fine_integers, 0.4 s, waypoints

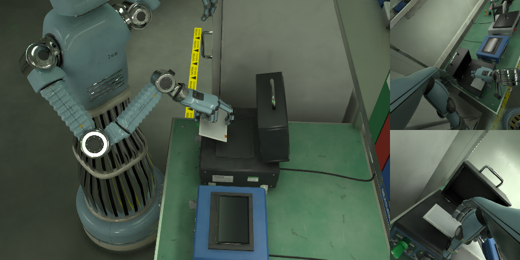R 438 207 968, 0 -1 -100, 71 70 -1, 90, tips 16 36 130, 25 141 128, 7 143 128, -10 65 58, -22 63 51. L 269 258 1332, -40 -14 -91, -85 -31 42, 108, tips 16 -23 126, 25 -155 127, 6 -155 127, -11 -156 122, -28 -156 103. Camera 1215 -524 2115, -51 43 -75, 66 75 -2
43827,20728,96820,12072,28980,-190,8960,1572,3554,12965,2513,14058,12769,697,14271,12806,-976,6468,5801,-2212,6281,5099,26930,25837,133169,22629,-15873,-3482,10800,1611,-2286,12635,2491,-15522,12733,650,-15517,12728,-1140,-15588,12243,-2800,-15573,10311

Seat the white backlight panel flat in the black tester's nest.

49898,24264,96173,12086,28954,18,7436,1601,4283,13069,2463,13300,12862,707,13436,12779,-1018,6474,5857,-2120,6224,5149,26904,25832,133180,22620,-15869,-3482,10800,1609,-2286,12635,2492,-15525,12730,649,-15509,12731,-1141,-15582,12246,-2800,-15569,10315
